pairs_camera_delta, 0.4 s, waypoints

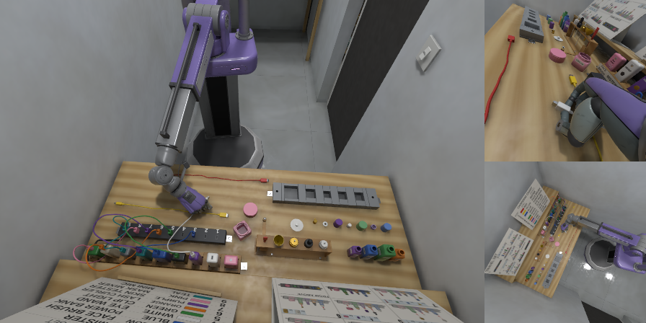R -153 172 963, 17 38 91, 77 53 -37, 0, tips 18 37 103, 19 57 103, 6 33 79, -8 29 71, -16 31 61. Base. Camera 891, -2 -55 -83

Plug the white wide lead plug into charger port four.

position x=-11 y=-8 z=-4 rotation rx=+3.4 ry=-8.5 rz=+1.0 grip=+1 thumb thumb_x=+0 thumb_y=+4 thumb_z=-2 index index_x=+1 index_y=-6 index_z=-3 middle middle_x=+0 middle_y=-1 middle_z=-6 ring ring_x=+0 ring_y=-1 ring_z=-6 little little_x=+0 little_y=+0 little_z=-4 | base forward=+0 left=+0 turn_left=+0.0
